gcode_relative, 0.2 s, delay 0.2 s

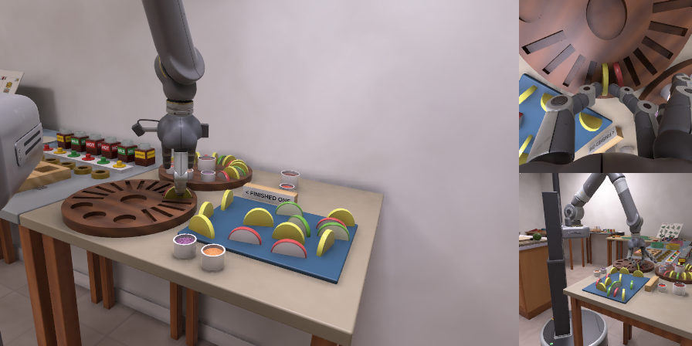R 442 -322 59, 10 -1 -99, 99 -13 10, 8, tips 0 -17 176, 30 114 166, 0 14 179, -30 114 166. Base. Camera -326 -196 333, 88 -38 -29, -38 -92 7

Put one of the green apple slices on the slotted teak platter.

G91 G1 X0.1 Y-0.1 Z0.9 A0.0 B0.0 C0.0 S13.7
M100 (index) 0.0 7.0 -5.0
M100 (ring) 0.0 7.0 -5.0
